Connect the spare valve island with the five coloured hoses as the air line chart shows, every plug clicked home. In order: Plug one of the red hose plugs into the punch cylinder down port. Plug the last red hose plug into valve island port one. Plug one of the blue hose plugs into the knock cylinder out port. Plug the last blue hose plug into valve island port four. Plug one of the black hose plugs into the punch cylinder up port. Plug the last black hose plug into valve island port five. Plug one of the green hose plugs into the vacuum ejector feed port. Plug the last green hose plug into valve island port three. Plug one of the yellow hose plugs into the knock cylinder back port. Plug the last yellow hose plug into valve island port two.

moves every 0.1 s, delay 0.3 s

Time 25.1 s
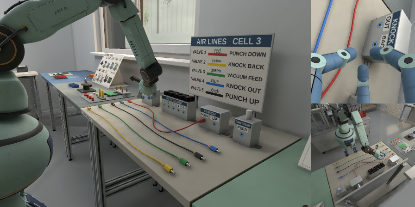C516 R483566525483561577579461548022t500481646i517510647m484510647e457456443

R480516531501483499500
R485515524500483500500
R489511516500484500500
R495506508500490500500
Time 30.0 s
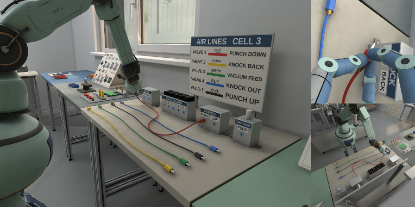C516 R469567538502564577588463529007t500498643i514508647m495516647e444452452

R512500482498518500500
R513500481498519500500
R513500481499519500500
R513500482499519500500
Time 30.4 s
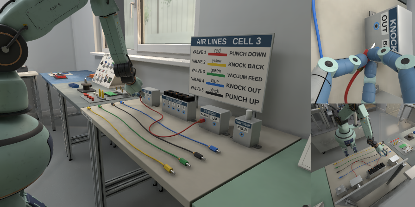C516 R476567529522565573593464504007t500498643i514508647m495516647e442448450

R514500482499519500500
R514501482499518500500
R514502482498519500500
R515503484498519499500
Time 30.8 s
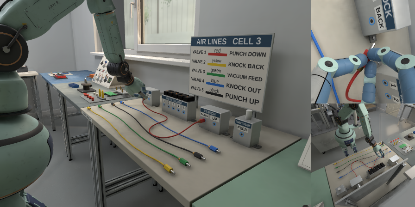C516 R482567521541567563591464479007t500498643i514508647m495516647e439445450

R517504486499519499500
R518508489499519500500
R517511492499518500500
R515511495498518500500
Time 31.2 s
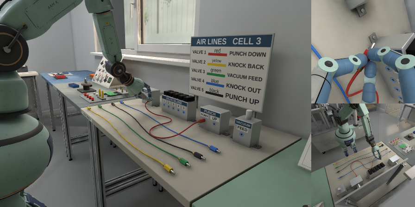C516 R489568513556568548582464456007t500498643i514508647m495516647e438445451

R513509498498518500500
R507505499499511500500
hold
R500500500500501499500
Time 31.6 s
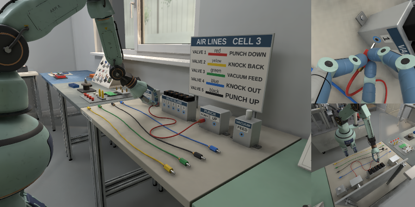C516 R496572508566569530567463436007t500498643i514508647m495516647e438450455

R500500500
hold
hold
R502500501498500503500
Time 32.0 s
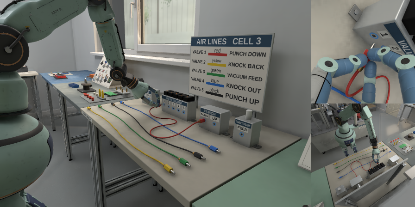C516 R498573508569569522560462430007t500498643i514508647m495516647e438453457

R504501504496501506500
R505500505495501507500
R505500505496500506500
R505500505498500504500
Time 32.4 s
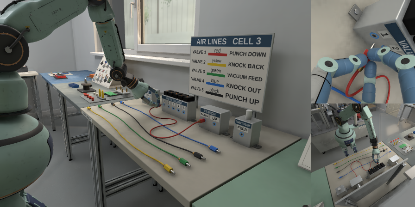C516 R499574508568570521561462430007t500498643i514508647m495516647e438453457

R505500504
R504500503
R504500502
R505500503
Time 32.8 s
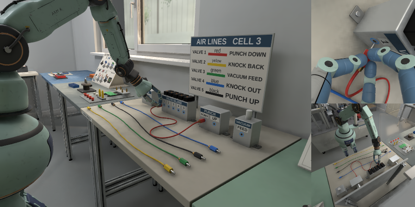C516 R501574510562576517563464432007t500498643i514508647m495516647e439453457

R505499503
R506499504
R506500504
hold
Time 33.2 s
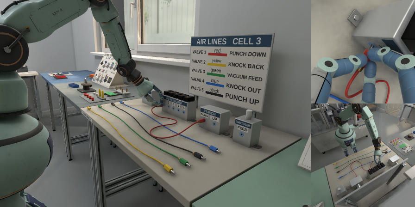C516 R502574511562577517563464432007t500498643i514508647m495516647e440454457

R503500502t500496502
Rt500493504i503501501
R503500502500499500500t500492504i504501501
Rt500495503i506503502
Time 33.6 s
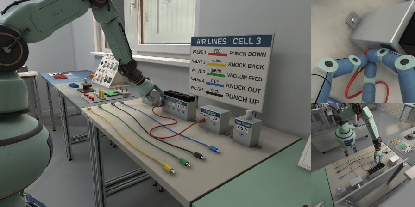C516 R503574512562577516563464431006t500498643i512507646m495516647e440455457

Rt500498502i509504503
Rt500490501i511506502m495502500
Rt500491496i511506501m492505499
Ri510505500
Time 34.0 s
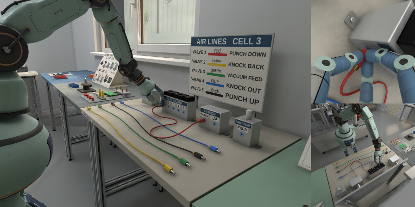C516 R504574512562577517564464432007t500491647i511506645m493511648e440455457

Rt500493498i512505501m491503499
Rt500497501i516504503m489503500
Ri520504506m495501502
Rt500501502i519501506m501499502
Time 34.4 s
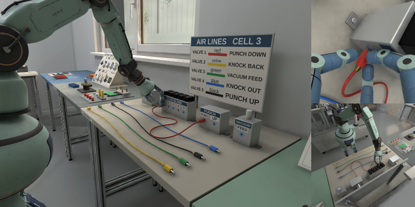C516 R503574512562577517564464432018t500482644i510508643m488516646e440455457

Ri518499505m505498501
Ri517497505m506498500
Ri516496504
Ri515496504
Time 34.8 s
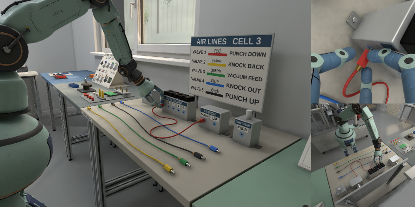C516 R503574512562577517564464432024t500480646i513508644m482517648e440455457

Ri516497504
Ri516499505
R502500502500499500500i517501505
R501501499502495497500i518502504
R499501495505491494500i517503503
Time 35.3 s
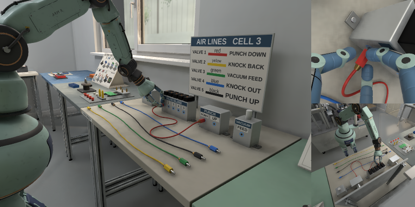C516 R503574512562577517563464431020t500480647i513506645m487516648e440455457

R496501493507488494500i514505501
R495502492508488494500i506508499
R494503491508488494500i493507497
R493503493507489494500i487500498m498498500
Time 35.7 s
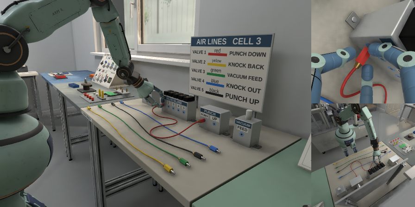C516 R503574510565571527567464435027t500480647i523506648m487515648e441454456

R495502496505493497500t500501500i488496499m496496499
hold
Ri496497500m497497499
hold
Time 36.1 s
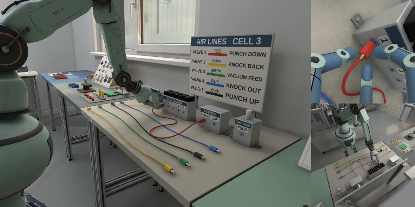C516 R501575508565562544574464443026t500480647i519512646m486514648e444454453

Rt500509500m508494500
Rt500511500m509494500
Rm509494500
hold
Rm505496499
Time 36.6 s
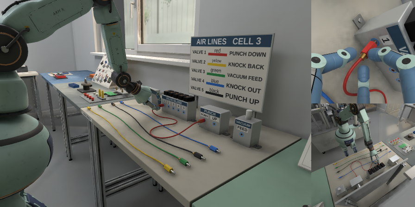C516 R500575508564562546574465443019t500482647i514508646m484510647e445454453

Rt500504498m507495497
R501500500t500506498m509493496
Rt500508497m511493494
Rt500509496m512492493
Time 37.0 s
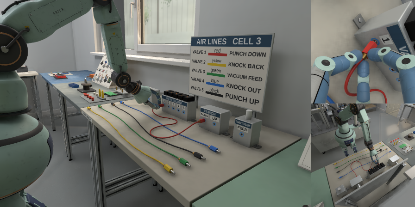C516 R500575507564562546574465443009t500490647i514508646m490506648e445454453

Rt500510495m513492491
Rt500510494m514491490
Rt500511494
hold
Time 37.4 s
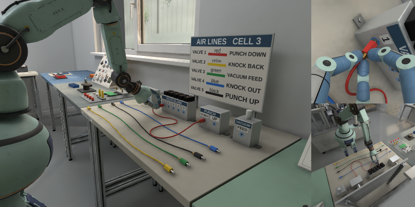C516 R500575507564562546574465443007t500491647i514508646m492505648e445454453

hold
R503499501
R504498501
R506498502
R507499504
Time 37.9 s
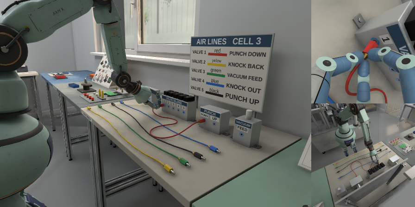C516 R500575507564562546574465443006t500493646i514508646m492505647e445454453

R508499506t500499500m501498500
R510499507m502497500
R511500507m503496499
R511501507t500504499m509497497
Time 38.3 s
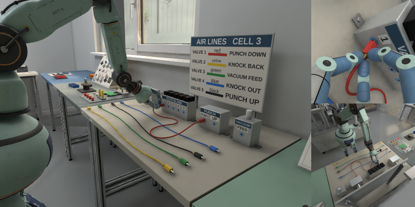C516 R501575507564562545575465444006t500493646i514508646m492505647e445454453

R509500506t500507498m513495494
R510500507t500510497m516494492
R511501507
hold
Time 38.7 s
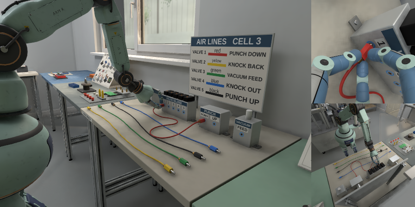C516 R503574509563563545575465444010t500489647i514508646m489505648e445454453

hold
R508501505t500504498m505496497
Rt500505497m508494496
R505501503t500507495m511492494
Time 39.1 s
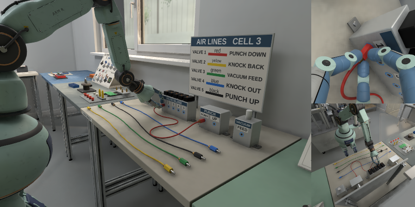C516 R503574509563563545575465444009t500490648i514508646m490506648e446454452

R501502500t500510494m514491492
R497502498t500512494m517490491
R495502497t500515494
R495501497
hold
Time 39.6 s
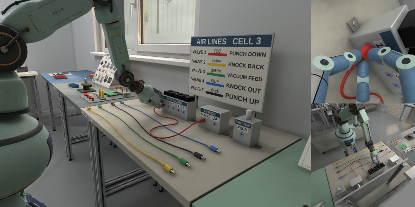C516 R503574509564562546575465443009t500489647i514508646m490506648e446454453

hold
hold
Rt500485500i503501500m489502498
R498501498t500483500m486502498
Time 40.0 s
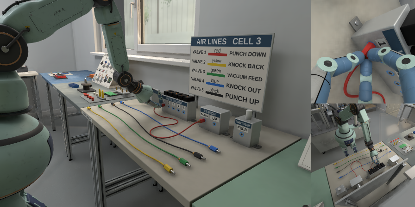C516 R502574509564562546574465443006t500494646i514508646m494509648e445454453

R497501497t500482499m484503498
R497498497t500493500m491502500
R496495497t500501500m498500501
R494492497500499500500t500504501m502499502
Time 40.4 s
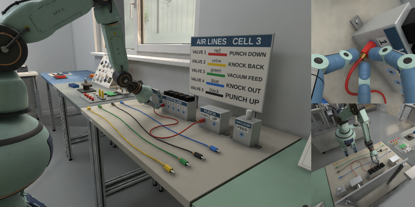C516 R501575508564562546574465443019t500481646i516509646m487509645e445454453

R490487497500495500500
R486483500500490500500
R483486505500485499500t500501500
R481490510500482499500
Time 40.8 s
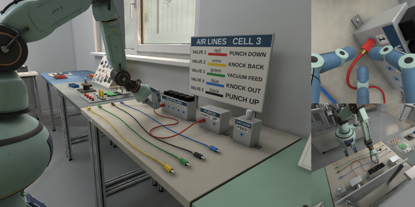C516 R499572507563562547575465445024t500480646i516509646m482510647e444452452

R481494514500481500500
R480497516500481500500
R480499517500480500500
R481499517500480500500
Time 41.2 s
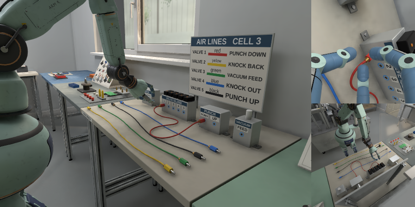C516 R491566510552561560585463463022t500481647i516509646m483509647e443446448

R481500517500480500500
R481500518500480500500
R482500518500480500500
R482501518500480500500
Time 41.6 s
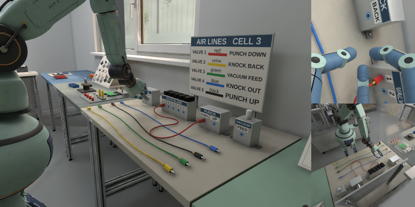C516 R482566518533561572592463489022t500481647i516509646m483509647e443445447

R481501518501480500500
R481502518501480500500
R481503518500479499500
R481504518500480499500
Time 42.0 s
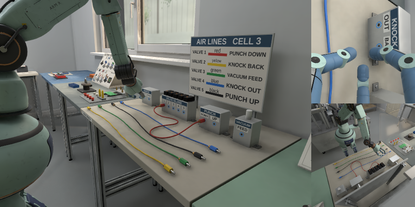C516 R473566525512561578591462516022t500481647i516509646m483509647e445447447

R481505517500480500500
R482507516500480500500
R483510515500481500500
R483513514500480500500
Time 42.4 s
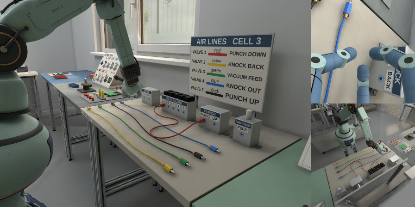C516 R464567533489561578582461542022t500481647i516509646m483509647e446451450

R484513513500480500500
R487511510500482500500
R493506506500489500500
R498502502
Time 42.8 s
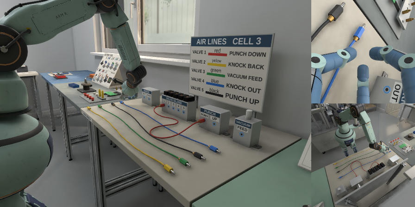C516 R455572539466561571565461565022t500481647i516509646m483509647e448459454

hold
hold
R497501508500499500500
R493503516500498500500
